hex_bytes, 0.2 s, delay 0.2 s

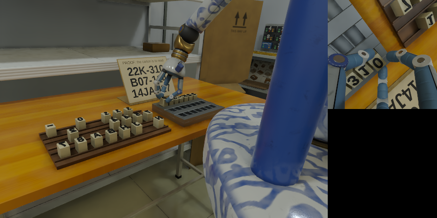R 8 251 762, -33 91 -24, -87 -20 44, 25, tips 0 -23 146, 14 8 143, -19 12 146. Base. Camera 315, 2 37 93, 100 -5 0

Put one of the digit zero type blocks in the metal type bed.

7F8800813800800800EE4800800800800800800800800800800800800
